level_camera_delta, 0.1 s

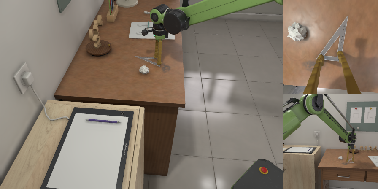R 87 737 1037, 0 100 0, -22 0 98, 46. Camera 755, 0 70 72, 100 0 0

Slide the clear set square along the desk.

R500506501500509500501
